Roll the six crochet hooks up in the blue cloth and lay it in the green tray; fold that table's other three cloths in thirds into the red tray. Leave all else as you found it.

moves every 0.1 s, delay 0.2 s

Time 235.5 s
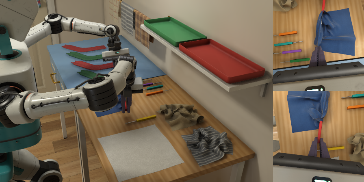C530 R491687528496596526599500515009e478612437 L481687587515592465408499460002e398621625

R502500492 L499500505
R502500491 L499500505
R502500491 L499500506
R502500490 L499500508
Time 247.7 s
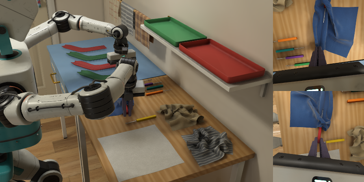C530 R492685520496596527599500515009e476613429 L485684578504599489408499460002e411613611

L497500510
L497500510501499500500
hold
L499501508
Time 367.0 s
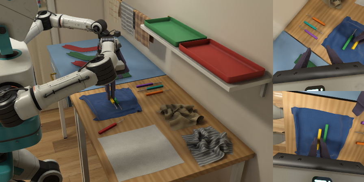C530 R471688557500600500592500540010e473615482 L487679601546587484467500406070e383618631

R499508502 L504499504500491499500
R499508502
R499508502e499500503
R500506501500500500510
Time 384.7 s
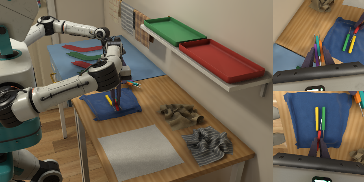C530 R479687544500600500595500531010e476613470 L489685593545582465438501421033e385627632

R496504514 L491499499500514501500
R495505511 L495500499500509501500
R496505509
R498505505
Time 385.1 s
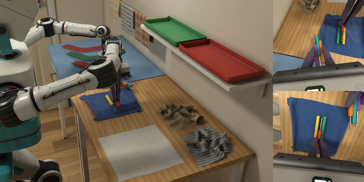C530 R477689551500600500592500540010e475615476 L484684593536582456423500436033e385629632

R500504501
R500504500500500501500
R500503500
hold
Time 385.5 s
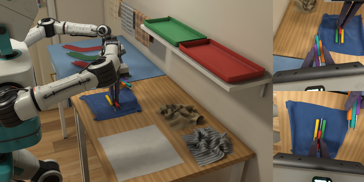C530 R476691553500600500592500540010e475616478 L484685593536582456422500437033e385629632

R500500500
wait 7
R500500500500500500510
R500500500500500500507
hold
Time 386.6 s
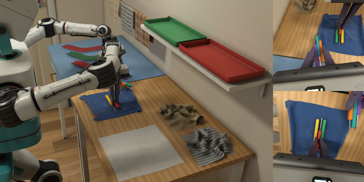C530 R476691553500600500592500540010e475617478 L484685593536582456422500437033e385629632

hold
R500498500
R500494500
R500490499 L498500498499502500500
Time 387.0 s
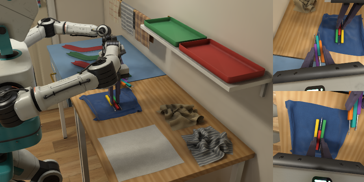C530 R476691553500600500592500540017e475616478 L484685593536582456422500437033e385629632

R500488498 L495499493499504500500
R504489495500500500504 L493499489500506500500
R512492491501500500500 L491499485500507500500e499497500
R519494487502500501509 L490499482500507500500e499496500
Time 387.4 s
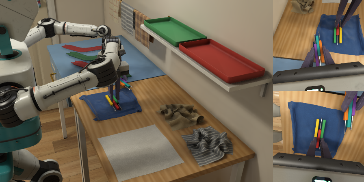C530 R477686552500600500592500540017e475614476 L482684590534582454419500441033e385629632

R524496483 L489499481500507500500
R527497482502500500504 L490500480499507500500
R527497484502500500500 L492500478499505500500
R524498487 L493500475500504500500
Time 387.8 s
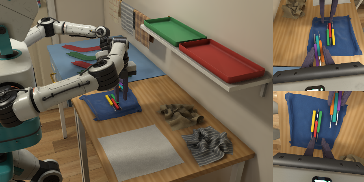C530 R487684545499600503592500540030e477614468 L478684582529582450413500450033e385628632

R520500491499500500500 L494500473500504500500
R518501495498500499500 L495501473500504500500
R518502497498500499500 L495501473500503500500
R516502498498500499504 L496501475500503500500
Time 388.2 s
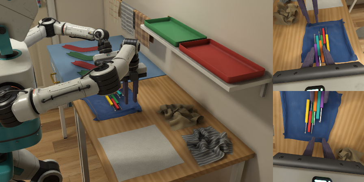C530 R497684541499600503592500540030e478616466 L475684570526582448410500456033e388628631

R513502498498500499500 L497501478500504500500
R509501498498500499500 L498502482499503500500
L499503487
R501500500 L501504491
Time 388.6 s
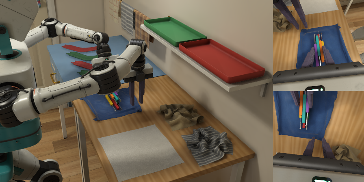C530 R503684540500600500592500540030e478617469 L474685560523582447408500460033e392628629

L501505494
L501504496
hold
hold
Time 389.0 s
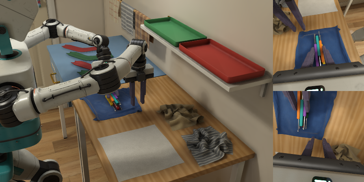C530 R503685540500600500592500540034e478617469 L475687557523581447408500460033e393629628

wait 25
L500501500
L499503501e501497499
L499505501
L500504501
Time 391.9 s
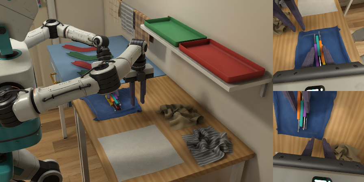C530 R503685540500600500592500540034e478617469 L474688557523582447408500460033e393628628

L500504501
L500503501
L499502501
L499501500500501500510
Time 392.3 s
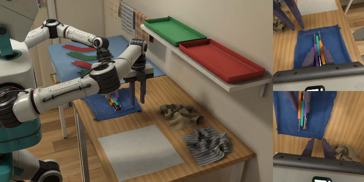C530 R503684540500600500592500540034e478617469 L474689557523581447408500460033e393629629

L500500500500501500508
hold
hold
hold
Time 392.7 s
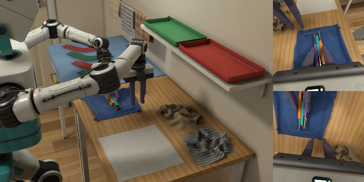C530 R503684540500600500592500540034e478617469 L474689558523582447408500461034e393629629

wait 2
L499496501
L498492503
L498490505
L498489505
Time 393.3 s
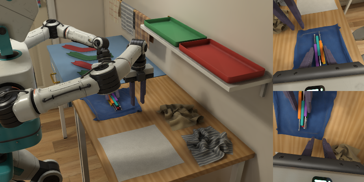C530 R503684540500600500592500540034e478617469 L474688558523581447408500461041e392628629

L498489505
L499491504
L500495502
hold
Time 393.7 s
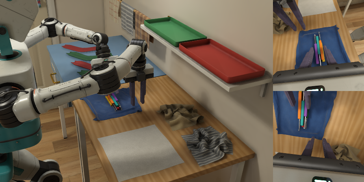C530 R503684540500600500592500540034e478617469 L473684560523581447408500461041e390627630

hold
R500500500500497500500 L502500505504498502500
R500500501500494500500 L504499511507496504497
R500501501500493500500e499497501 L507498516508496504500
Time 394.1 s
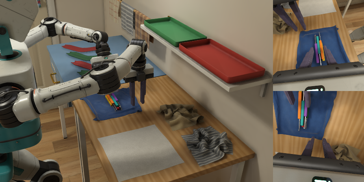C530 R503684540500600500591500541034e478617469 L473683561523582447408500460041e391626629

R499501501500493500500 L507499519508497504500
R499500501500493500500 L508498521508496503500
R499501500500493500500 L509498522508496503500
R499501500500494500500 L510498522508496504500
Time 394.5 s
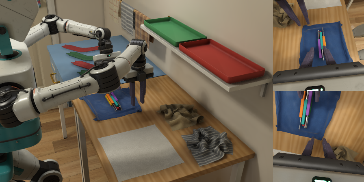C530 R503685541500600500586500550034e477616470 L476682568520589459411499455038e394621627

R499501501500494500500 L510500520508496504500
L510501518509496504500
R500501500500499500500 L510503517509496505497
R500502500 L510505516509496506500
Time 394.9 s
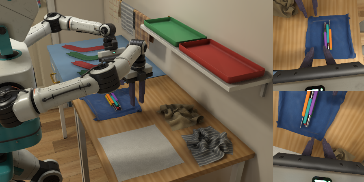C530 R502685541500600500581500558034e477617470 L480682577516594471414499450038e399618623

R500503500 L510506515510495505500
R500503500 L510506513510495505500
R500503500 L509506511509496505500
R500503500 L506506508508498505500
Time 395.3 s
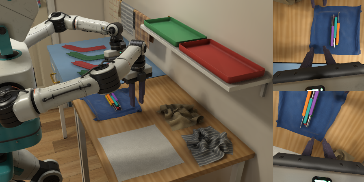C530 R502686541500600500581500559034e478617470 L484684584509598485417499444035e407616616

R500502500 L504506505507499504500
R500502500 L503506503506500503500
L502505503505500503500
L501503502503500502500
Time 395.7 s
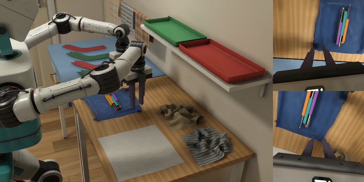C530 R502687541500600500581500558034e478618470 L487687588502600496419500441035e413616609

hold
hold
R501503501 L500502499
R501505501 L500504500
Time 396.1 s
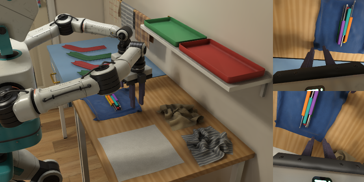C530 R502687541500600500581500558034e478618470 L487688588500600500419500441035e415616607

R502507501 L500507500
R502508501 L500508500
R502508501 L500508500
R502508500500500500497 L500508500
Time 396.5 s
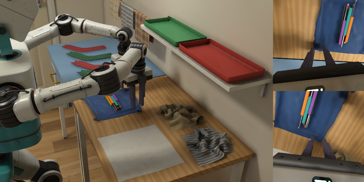C530 R503690541500600500581500558034e478619471 L487690588500600500419500441035e415617608

R502507500 L501507500
R502506501 L501505501
L500503501
L500501500500500500497
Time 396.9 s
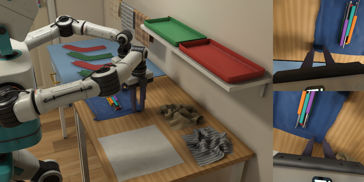C530 R504693541500600500581500558031e478621471 L488693588500600500419500441035e415619608

L500500500500500500496
L500500500500500500509
hold
hold
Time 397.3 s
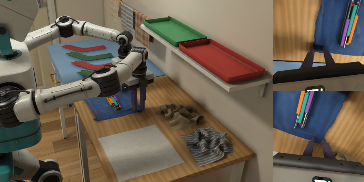C530 R504694542500600500581500558031e478621471 L488694588500600500419500441032e415619608

hold
hold
hold
R500501500
R500502500 L500502500
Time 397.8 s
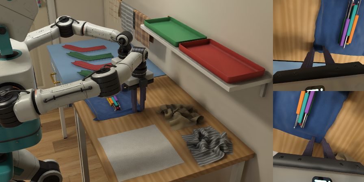C530 R504693542500600500581500558031e478621471 L488694588500600500419500441034e415619608

L500503500
R500502500 L500503500
R500502500 L500503500
R500502500
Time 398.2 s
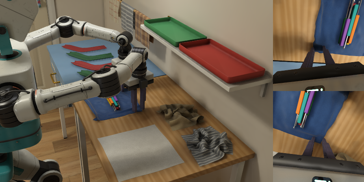C530 R504694542500600500581500558031e478621471 L488694588500600500419500441034e415619608

R500503499500500500497 L499503500500500500497
R499503499 L499503499500500500497
R498503499500500500494 L498503499500500501493
R498504498 L497504498
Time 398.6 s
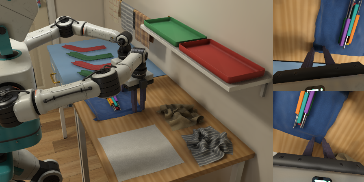C530 R504694542500600500581500558031e478621471 L487694588500600500419500441034e415619608

R498504498500500500491 L498504499500500500496
R498503499 L498504499
R498503499499500500497 L497504499500500501496
R498504498
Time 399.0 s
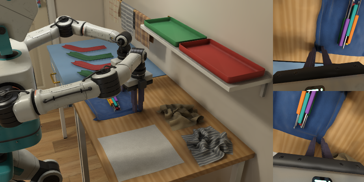C530 R503694541501600500581499558020e478621470 L487694588500600500419500441023e415619608

R498504498500499501496 L497504499500500500497
R497504498 L497504499
R497504499500500500496 L497504499500500501496
R498504498 L497504499
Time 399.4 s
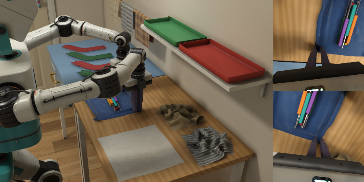C530 R502694541500600501581499559014e479621469 L486694587501600500419501441016e414619609

R498504498499500501497 L497504499500500501497
R497504498499500501500 L497504499
R497504499499500500497 L497504499500500500497
R498504498 L497504499
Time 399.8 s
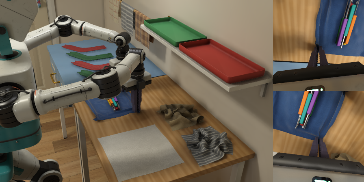C530 R502694540501600500581499559006e479621469 L485694587500600501419500441008e414618609

R498504498500500501500 L497504499
R498504498 L497504499
R498504498 L497505499
hold
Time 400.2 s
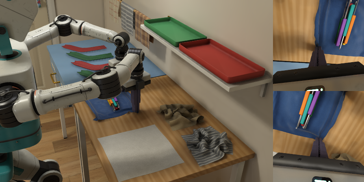C530 R501694540501600501581499559002e479621468 L484694586501600501419501441002e413618610

R499504499 L499504500
L499504500
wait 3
R498499499500500499500 L498499500499500499500
R496494498501500498500 L496494499500500497500
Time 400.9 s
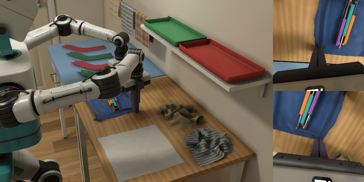C530 R501694540501600501581499559002e479621467 L484694586501600501419501441002e413618610

R496488498502500497500 L496488499500500496500
R496484497503500496500 L495485498500500496500
R494485497503500495500 L494486498501500494500
R492486496504500493500 L493488497502500492500
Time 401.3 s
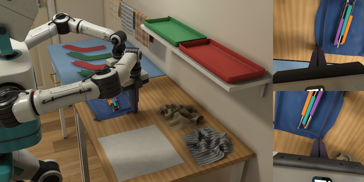C530 R499691539504600503581495558002e479617463 L482691586505600500419504441002e409615614

R490488496504499493500 L491489497502500492500
R490489495504500493500 L491491497503500492500
R490492495504500493500 L491493498503501492500
R491494495504500493500 L491495498502501493500
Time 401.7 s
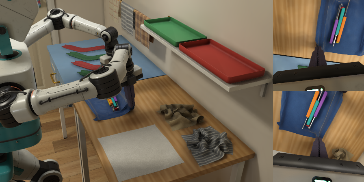C530 R495685537515598509579483558002e479613455 L479685584517598504420516442002e402611619

R491496496503501494500 L491496498502501493500
R491497495503501494500 L491497497503501494500
R491497495503500494500 L491497497503501494500
R491498495503500494500 L491498497503501493500
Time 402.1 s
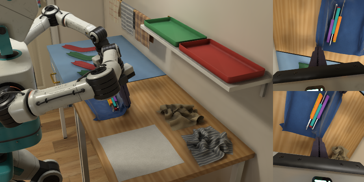C530 R491682535525596515577471556002e478610450 L475683583529596507422528444002e395609622

R490500495503501493500 L490499497503500493500
R490502495504501493500 L490501497503500493500e490495504
R490503496504500493500 L490503496503501493500
R490504496504500493500e498495496 L491503496503501492500
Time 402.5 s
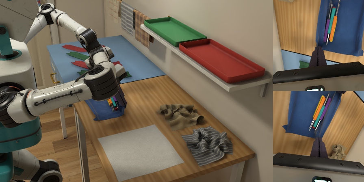C530 R487682533535591521574460553002e477608446 L471682581539591512425539446002e390607625

R491505496504500493500 L491504497503501492500
R491505496504500493500 L491504496503501493500
R492506496503501494500 L492505496502501494500
R493507497502500495500 L493506497502500495500
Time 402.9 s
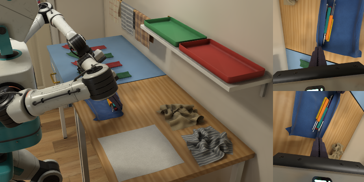C530 R483683531545585527569448550002e477607445 L467684580550585515430550450002e387608626

R494508497501500496500 L494507498502500496500
R495508497501500496500 L494507498502500496500
R495507498502500495500 L495506498502500496500
R496505498502500495500 L496505498502500496500
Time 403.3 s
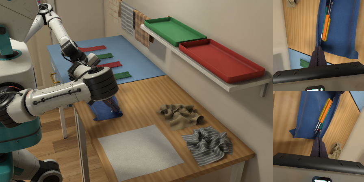C530 R480686530551581530565441548002e478609446 L464686578557581517434557452002e387610627

L498503499501500497500
R499501499
hold
hold
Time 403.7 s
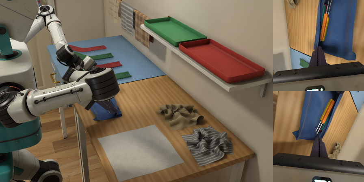C530 R478688529555577532562437547002e478610448 L463688578561577519437561453002e388612627

hold
hold
hold
hold
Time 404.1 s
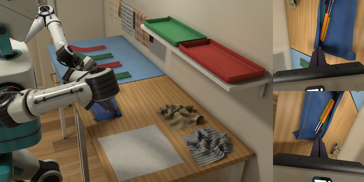C530 R478688529555577532562437547002e478610448 L463688577561577519437561453002e388612627

hold
L498500500
L497500500
R500500499 L496500499
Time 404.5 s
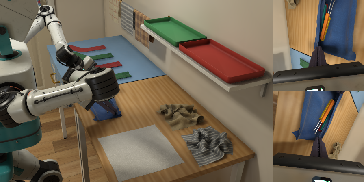C530 R478688529555577532562437547002e478610448 L463688577561577519437561453002e388612628

L496500499
R499499498 L495500499e500496498
L494500499
L495499499
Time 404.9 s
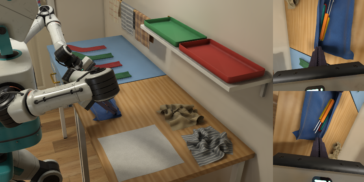C530 R478688529555577532562437547002e478610448 L461688577561577519437561453002e387611627

R500500499 L495500499
R499500498 L496500499
L497500500
hold
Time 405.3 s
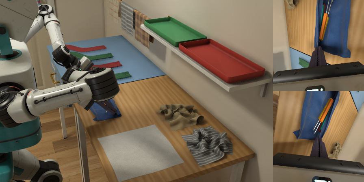C530 R478688529555577532562437547002e478610447 L459688576561577519437561453002e387611628

hold
hold
hold
hold
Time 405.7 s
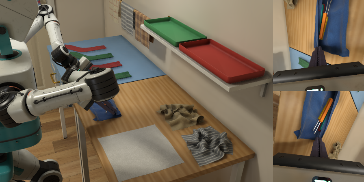C530 R478688528555577532562437547002e478610447 L458688576561577519437561453002e387611628

hold
hold
hold
R500501499500500499506 L499501500501500500506
R500501499500500499511 L499501500501500500511
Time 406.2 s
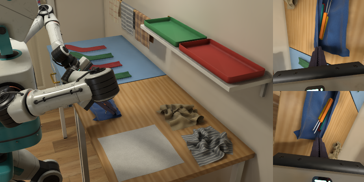C530 R478688528555577532562437547002e478610447 L458688576561577519437561453002e387611628

R500502499 L499502500
R499501499500500500512 L498501500
R497497498500500501500 L497497499
R496493497 L495494499499500501500
